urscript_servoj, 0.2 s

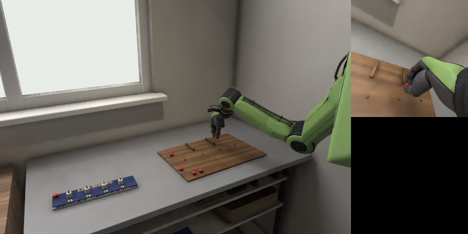R joints 20 27 95 -90 46, 552 -396 74, 0 0 -100, 65 -76 0, 7, tips 15 35 124, 24 56 125, 6 58 125, -10 42 56. Torso joints 641. Base. Camera 137 575 538, 51 -79 -34, -84 -54 -1
servoj([0.3563, 0.4759, 1.6636, -1.5697, 0.7942])
rq_move(237)
set_thumb([0.015, 0.035, 0.124])
set_index([0.024, 0.056, 0.125])
set_middle([0.006, 0.058, 0.125])
set_ring([-0.010, 0.042, 0.056])
set_torso([0.641])
set_base([0.000, 0.000, 0.0000])

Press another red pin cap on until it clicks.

servoj([0.3590, 0.4727, 1.6588, -1.5686, 0.7919])
rq_move(255)
set_thumb([0.017, 0.056, 0.116])
set_index([0.021, 0.045, 0.121])
set_middle([0.006, 0.049, 0.121])
set_base([0.003, 0.000, 0.0197])
